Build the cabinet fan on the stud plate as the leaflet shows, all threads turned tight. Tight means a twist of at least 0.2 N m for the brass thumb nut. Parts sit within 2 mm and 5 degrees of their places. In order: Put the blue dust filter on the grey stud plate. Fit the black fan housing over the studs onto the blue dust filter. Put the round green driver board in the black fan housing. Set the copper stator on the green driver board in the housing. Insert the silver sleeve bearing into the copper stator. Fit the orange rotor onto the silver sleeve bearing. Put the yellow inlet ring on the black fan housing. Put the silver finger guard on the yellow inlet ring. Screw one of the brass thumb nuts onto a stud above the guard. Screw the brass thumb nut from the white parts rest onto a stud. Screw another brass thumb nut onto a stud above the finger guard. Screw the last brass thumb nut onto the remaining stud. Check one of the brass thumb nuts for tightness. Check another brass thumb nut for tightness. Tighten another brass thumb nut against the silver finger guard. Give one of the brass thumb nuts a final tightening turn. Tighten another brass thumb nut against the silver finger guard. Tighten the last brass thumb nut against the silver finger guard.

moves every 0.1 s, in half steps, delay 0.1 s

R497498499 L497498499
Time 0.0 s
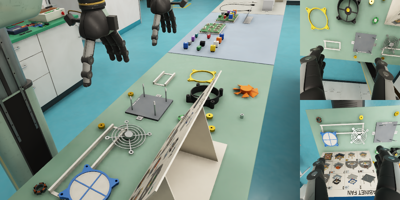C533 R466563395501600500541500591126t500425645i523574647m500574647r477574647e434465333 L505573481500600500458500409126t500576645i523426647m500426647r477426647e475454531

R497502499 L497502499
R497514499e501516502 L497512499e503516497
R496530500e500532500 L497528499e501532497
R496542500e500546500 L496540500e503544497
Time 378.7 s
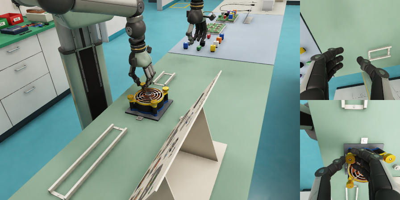C533 R483621476503600499591497459020t500481645i523511645m500518647r477512645e432524430 L547600540500600500427500431034t500527645i523475647m500475647r477475646e546515611

R498498501500502500500
hold
hold
R498500501500494500500t500504498m500495498
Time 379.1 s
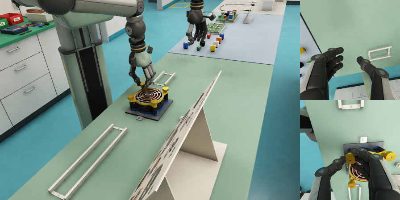C533 R483621476503600499590497457020t500481645i523511645m500518647r477512645e432524430 L547601540500600500427500431034t500527645i523475647m500475647r477475646e546515611

R498500501500490500500t500501500m500500501
R497500499500480500500t500499500i500501500m500501500r500501500
R497500499500466500500m500501500
R497498499500434500500t500499500i500502500m500501499r500502500
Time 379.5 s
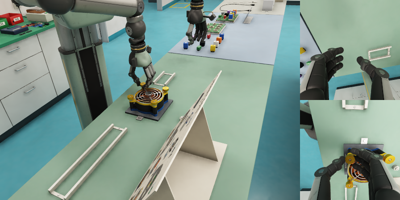C533 R484621476503600499594497467022t500479645i523511645m500519648r477513645e432524430 L547600540500600500427500431034t500527645i523475647m500475647r477475646e546515611

R497498499500406500500t500499500i500502500m500502500r500502500e503472503
R499498498501394497500t500495499i500506500m500505499r500506500
R499498498502392499500t500494499i500509501r500508501
R497500499500388500500i500509501m500503499e508474510
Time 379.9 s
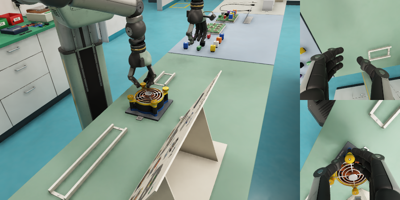C533 R484621476503600502594496534028t500477645i523515645m500522647r477517645e432519430 L547600540500600500427500431034t500527645i523475647m500475647r477475646e547514611

R500498500500386500500t500499500m500501500r500505501
R500498500502390499500i500504501r500503501
R505498496501388497500e510470515
R512496493500388496500m500499500
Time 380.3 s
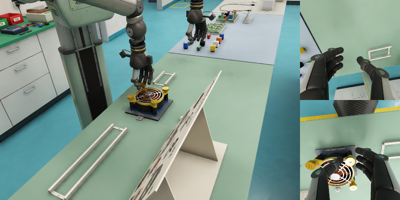C533 R482621477499600504538497592033t500473645i523522646m500524647r477523646e433514432 L546600540500600500427500431034t500527645i523475647m500475647r477475646e547514611

R521498494500386496500
R506504500502386499500e519468527
R498498505502388499500
R492498507502388499500
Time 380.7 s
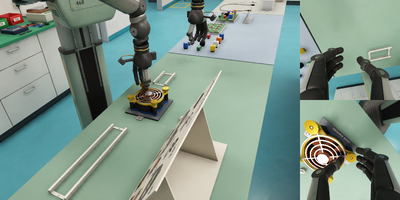C533 R485621476498600503457496590031t500475645i523523646m500524647r477523646e437506437 L548601539499600500427500431034t500527645i523475647m500475647r477475646e547515611

R494498507502388499500
R495500504502388499500e518468534
R496500501502386499500
R494500502502388499500e509488518
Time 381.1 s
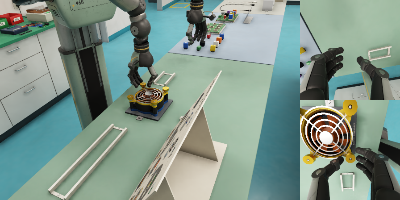C533 R484621476496600501404496529031t500475645i523523647m500524647r477523646e440499443 L547600540500600500427500431034t500527645i523475647m500475647r477475646e547515611

R494498502499388498500e503504503
R492498501501388497500
R491498499500390500500e501494504
R493498499500390500500e504500505
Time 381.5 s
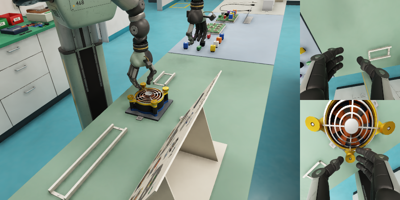C533 R483621477497600498414497449031t500475645i523523647m500524647r477523646e441497446 L547600540500600500427500431034t500527645i523475647m500475647r477475646e546515611

R493498499500388500500e500500500
R494498496502390499500e498496501
R494498496502388499500e497498497
R496498495502390499500e497496497
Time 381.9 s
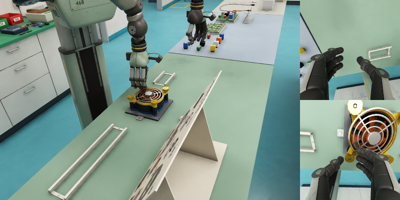C533 R483621476499600497481497402031t500475645i523523647m500524647r477523646e441496446 L547601540500600500427500431034t500527645i523475647m500475647r477475646e546515611

R496500495500390500500
R498498494500390500500
R499498496502396499500
R497498499502434499500
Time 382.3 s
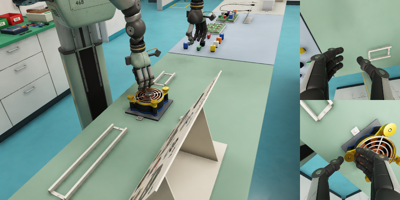C533 R483621475502600497558497419031t500475645i523523647m500524647r477523646e441493447 L547601540500600500427500431034t500527645i523475647m500475647r477475646e547514611

R497500499500476500500
hold
R497498499
Rt500502500i500498500m500498500r500499500
Rt500505500i500495500m500494500r500495500
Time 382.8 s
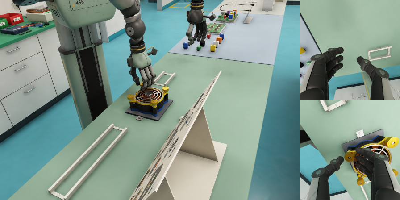C533 R483621475502600498573497432031t500475645i523523647m500524647r477523646e441491449 L547601540500600500427500431034t500527645i523475647m500475647r477475646e547514611

Rt500508500i500492500m500491500r500492500
Rt500511500i500490500m500489500r500489500
Rt500503499i500498499m500498499r500499499
Rt500509496i500497498m500496497r500498498
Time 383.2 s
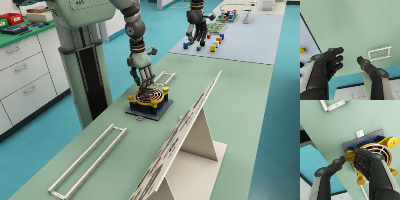C533 R483621475502600498573497432018t500481646i523515647m500517648r477515647e441491449 L547600540500600500427500431034t500527645i523475647m500475647r477475646e547514611

Rt500516492i500495497m500492496r500496497
Rt500519491i500493497m500489496r500492497
Rr500494498
R500496500499506498500t500517493i500494499m500487496r500495499
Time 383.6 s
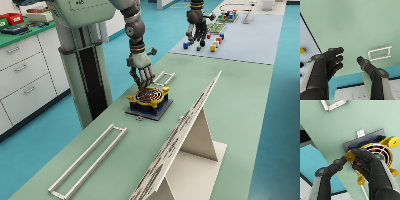C533 R482621475502600498573497432016t500484643i523512644m500517646r477510643e441491449 L547600540500600500427500431034t500527645i523475647m500475647r477475646e547514611

R500496500499514498500
R500498500500528500500t500517493i500494498m500486495
R500498500500544500500i500494498m500485495
R501498502499574498500i500494498r500499500
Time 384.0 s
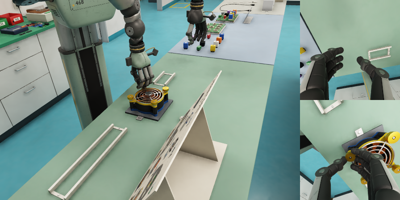C533 R482621475502600497562497422016t500484644i523511645m500517646r477507643e441492448 L547600540500600500427500431034t500527645i523475647m500475647r477475646e547514611

R500498504499604498500
R501498504500616500500
R501498504500618500500
R503498503498618501500e498530484
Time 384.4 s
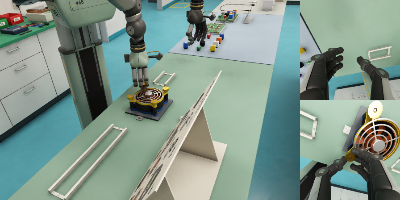C533 R482621477499600497493497400016t500484644i523511645m500517647r477506643e440497444 L547600540500600500427500431034t500527645i523475647m500475647r477475646e547514611

R503498503498618501500
R504498500497618499500
R504498500497618499500
R504498499498618501500
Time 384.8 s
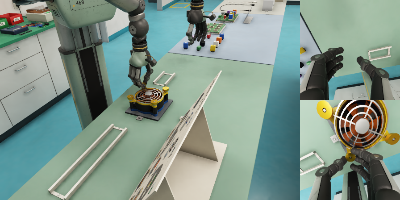C533 R483621478497600498419497441016t500484644i523511645m500518647r477506643e439505440 L547601540500600500427500431034t500527645i523475647m500475647r477475646e547515611

R503498497500618500500e494534485
R503498497500616500500
R502498495498618501500
R502498495498618501500
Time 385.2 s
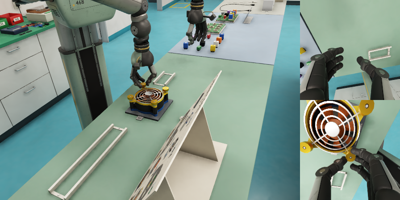C533 R485621478496600501403496523016t500485644i523511645m500518647r477506643e438512436 L547601540500600500427500431034t500527645i523475647m500475647r477475646e547514611

R500498494498616501500
R498498494498616501500i500494497m500483494e488528486
R498498494497618499500e489518489
R496498495499616498500e487504490
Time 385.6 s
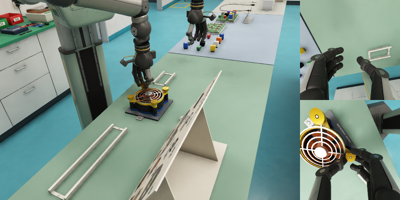C533 R485621476498600503455496589016t500485644i523510645m500518647r477506643e435519432 L547600540500600500427500431034t500527645i523475647m500475647r477475646e547514611

R496498495500618500500
R494496496500616500500m500483494r500499500e493504494
R492496497500614500500t500515494i500496499e496498495 Le502488495
R493498499500618500500m500481493
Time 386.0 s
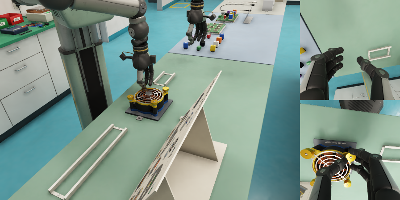C533 R485621474501600503539497592015t500487643i523507644m500519648r477506643e432521430 L547600539500600500427500431034t500527645i523475647m500475647r477475646e546515611

R496496501500608500500i500499500m500479492
R499498503500570500500t500516493i500501500m500478491
R503498501500526500500t500517492i500506502m500476490
Ri500508504
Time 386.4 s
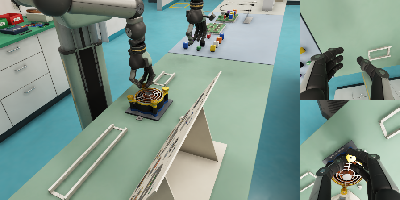C533 R483621474503600502585497552018t500485644i523502641m500521648r477505643e430524429 L547600540500600500427500431034t500527645i523475647m500475647r477475646e546515611

hold
R504498500499504498500e505490502
R503498501499516498500i500510504m500476490e506482504
R503498501500528500500e506484504
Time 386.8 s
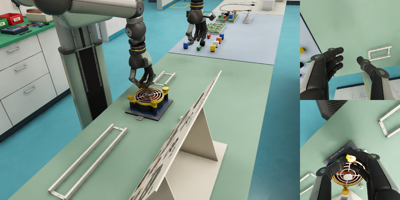C533 R483621474503600502587497549017t500485644i523501641m500520648r477505643e430524429 L547600540500600500427500431034t500527645i523475647m500475647r477475646e546515611

R503498501500534500500
R504498500499532498500i500512505m500475489
R504498500499520498500
Ri500515507
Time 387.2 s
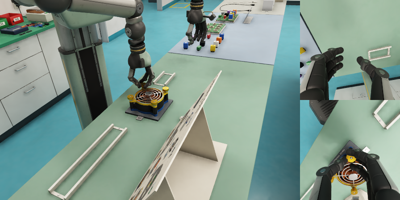C533 R483621474503600501596497529017t500486644i523499640m500520648r477505643e430522429 L547600540500600500427500431034t500527645i523475647m500475647r477475646e546515611

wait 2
Rt500509497i500508504m500487496
Rt500501500i500501500m500499500
Rt500499500m500501500r500501500
Ri500502500
Rt500500499i500503501m500501500r500502500
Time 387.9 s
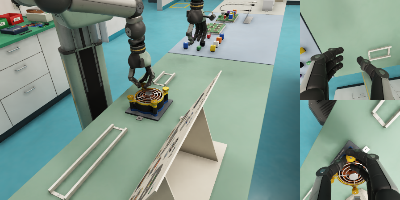C533 R483621474503600501596497528019t500484645i523498639m500521648r477505643e430523429 L547600540500600500427500431034t500527645i523475647m500475647r477475646e546515611

Rt500500499i500505502m500502500r500502500
Rt500497499i500510503m500505500r500506501
R502498499t500491500i500520506m500507499r500514502
Rt500489500i500531508m500505499r500515503
Rt500492501i500535509m500501499r500512503
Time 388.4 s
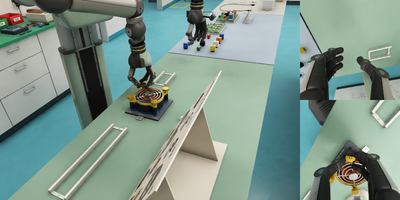C533 R483621475503600501596497527028t500480644i523499638m500525648r477512644e430523429 L547600540500600500427500431034t500527645i523475647m500475647r477475646e547515611

Rt500497500i500532506m500499499r500507501
R498500501500500500500i500507502m500498500r500504501
Rt500501500i500495500
Rm500499500
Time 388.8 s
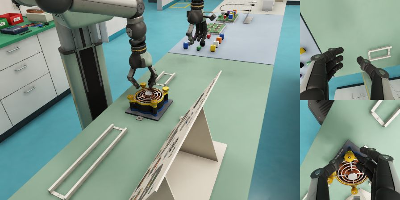C533 R484621474503600501596497527035t500473645i523534647m500526647r477524646e430523429 L547601540500600500427500431034t500527645i523475647m500475647r477475646e547515611

hold
hold
hold
R498484501i500499500e500486500
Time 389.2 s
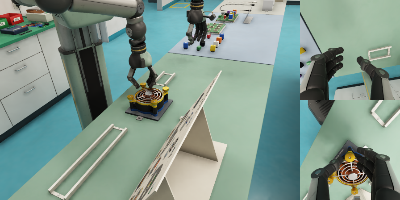C533 R484621474503600501596497527034t500474645i523526647m500525647r477524647e430523429 L547600540500600500427500431034t500527645i523475647m500475647r477475646e546515611

R499468496e497470499
R502454484e497444503
R509450468499500503500e494438502
R515462453500500504500
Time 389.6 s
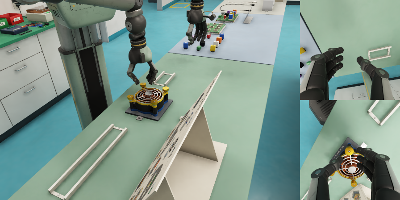C533 R485614472503600501596497527034t500474645i523525647m500525647r477524647e430516429 L547600540500600500427500431034t500527645i523475647m500475647r477475646e546515611

R519476445500500504500
R514486455499500503500
R507492474
R502496488
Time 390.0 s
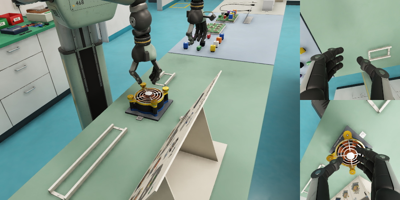C533 R488610462500600500596500527034t500474645i523525647m500525647r477524647e428510429 L547601540500600500427500431034t500527645i523475647m500475647r477475646e546515611

R499498496
hold
hold
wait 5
R507500501500488500500
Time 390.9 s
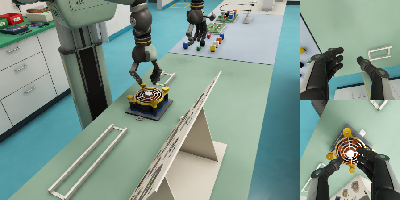C533 R489609461500600500596500527034t500474645i523525647m500525647r477524647e428510429 L547601540500600500427500431034t500527645i523475647m500475647r477475646e546515611

R519502503500472500500
R535506505502450499500
R546510507504432499500e538490534
R555512508503420497500
